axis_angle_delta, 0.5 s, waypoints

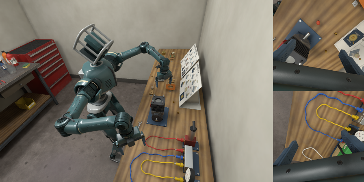R 453 -484 309, 12 -1 -99, 82 57 10, 110. L 523 153 252, 0 -1 -100, 85 52 0, 110. Base. Camera 634 -824 992, -27 73 -63, 96 28 -9

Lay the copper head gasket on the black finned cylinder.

right position: 0.0 0.0 0.0; rotation: -0.90 0.44 -0.03 0.1
left position: 2.4 14.4 -6.3; rotation: 0.01 0.00 1.00 31.2
base: 0.0 0.0 0.0
